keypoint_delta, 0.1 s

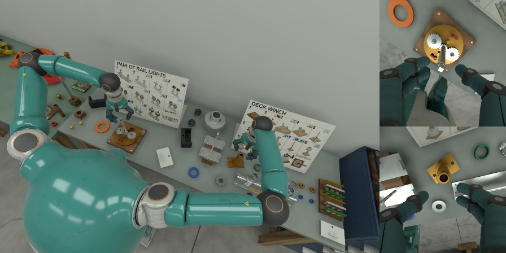R 326 800 403, 1 100 0, 84 -1 -54, 44, tips 0 -31 145, 12 30 147, -12 30 147. L -267 769 546, -3 100 0, 98 3 21, 39, tips 0 29 145, 12 -28 147, -12 -27 146. Base. Camera 954, 7 83 56, 100 -9 0

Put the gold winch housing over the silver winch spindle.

R513511508501501499501500500t500500500i500499500m500499500 L488453502504501502495500500t500500500i500500500m500499500 B500500500
